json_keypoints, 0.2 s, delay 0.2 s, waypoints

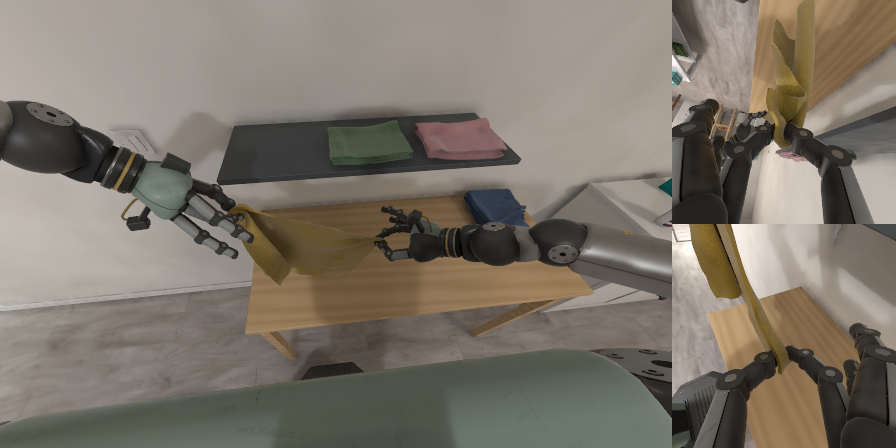R 425 -154 302, 48 68 -56, 86 -47 18, 0, tips 0 -8 145, 23 78 145, 0 7 148, -23 78 145. L 422 154 445, 11 -63 -77, 97 25 -6, 0, tips 0 7 144, 23 -78 145, 0 -5 148, -23 -78 145. Base. Head -6 52. Camera 128 -8 766, 61 -6 -79, -10 -99 0
{"right": {"points": [366.9, -234.6, 368.7, 416.1, -148.9, 300.0, 433.4, -158.2, 303.6], "thumb": [0.0, -8.5, 145.3], "index": [23.0, 77.7, 144.8], "middle": [0.0, 6.8, 148.3], "ring": [-23.0, 77.9, 145.2]}, "left": {"points": [408.0, 229.7, 537.1, 431.4, 156.4, 444.5, 412.0, 151.5, 445.7], "thumb": [0.0, 7.2, 144.2], "index": [23.0, -77.6, 145.3], "middle": [0.0, -5.4, 148.3], "ring": [-23.0, -77.8, 145.4]}, "base": [0.0, 0.0, 0.000], "head": [-0.105, 0.908]}

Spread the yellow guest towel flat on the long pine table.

{"right": {"points": [378.7, -253.0, 397.1, 405.3, -167.9, 316.1, 424.2, -173.8, 318.7], "thumb": [0.0, 18.3, 129.5], "index": [23.0, 77.5, 145.0], "middle": [0.0, -34.1, 119.1], "ring": [-23.0, 77.7, 145.3]}, "left": {"points": [402.5, 231.6, 501.2, 420.3, 157.7, 407.9, 400.5, 154.6, 408.7], "thumb": [0.0, -17.8, 129.9], "index": [23.0, -77.3, 145.4], "middle": [0.0, 35.4, 117.9], "ring": [-23.0, -77.7, 145.4]}, "head": [-0.103, 0.906]}
